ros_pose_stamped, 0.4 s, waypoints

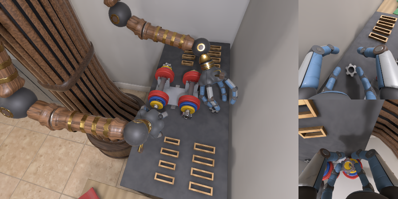R 449 -212 887, 2 58 -81, -64 63 44, 43, tips 0 -28 177, 27 0 176, 5 35 178, -36 -5 178. L 747 -59 899, 50 -56 -66, -38 -83 41, 83, tips 0 52 179, 52 0 179, 0 -51 179, -52 0 179. Base. Camera 583 -547 1621, -21 50 -84, 96 26 -9
right_pose: {position: {x: 0.4488, y: -0.2116, z: 0.8873}, orientation: {x: -0.321, y: 0.896, z: 0.286, w: 0.111}}
right_gripper: {position: 0.0432}
right_thumb: {thumb_x: 0.0000, thumb_y: -0.0278, thumb_z: 0.1771}
right_index: {index_x: 0.0267, index_y: 0.0003, index_z: 0.1760}
right_middle: {middle_x: 0.0052, middle_y: 0.0350, middle_z: 0.1784}
right_ring: {ring_x: -0.0356, ring_y: -0.0054, ring_z: 0.1784}
left_pose: {position: {x: 0.7471, y: -0.0593, z: 0.8991}, orientation: {x: 0.905, y: -0.116, z: 0.309, w: 0.269}}
left_gripper: {position: 0.0835}
left_thumb: {thumb_x: 0.0000, thumb_y: 0.0517, thumb_z: 0.1791}
left_index: {index_x: 0.0518, index_y: 0.0002, index_z: 0.1789}
left_middle: {middle_x: -0.0002, middle_y: -0.0513, middle_z: 0.1787}
left_ring: {ring_x: -0.0516, ring_y: -0.0001, ring_z: 0.1785}
base: {forward: 0.0000, left: 0.0000, turn_left: 0.000}

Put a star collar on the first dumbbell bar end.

right_pose: {position: {x: 0.4391, y: -0.2020, z: 0.8684}, orientation: {x: -0.361, y: 0.883, z: 0.276, w: 0.117}}
right_gripper: {position: 0.0286}
right_thumb: {thumb_x: 0.0000, thumb_y: -0.0276, thumb_z: 0.1771}
right_index: {index_x: 0.0263, index_y: 0.0003, index_z: 0.1758}
right_middle: {middle_x: 0.0004, middle_y: 0.0276, middle_z: 0.1758}
right_ring: {ring_x: -0.0281, ring_y: -0.0002, ring_z: 0.1758}
left_pose: {position: {x: 0.7498, y: -0.0607, z: 0.8756}, orientation: {x: 0.913, y: -0.016, z: 0.285, w: 0.293}}
left_thumb: {thumb_x: 0.0000, thumb_y: 0.0515, thumb_z: 0.1789}
left_index: {index_x: 0.0520, index_y: -0.0002, index_z: 0.1788}
left_middle: {middle_x: -0.0002, middle_y: -0.0513, middle_z: 0.1789}
left_ring: {ring_x: -0.0519, ring_y: -0.0001, ring_z: 0.1786}
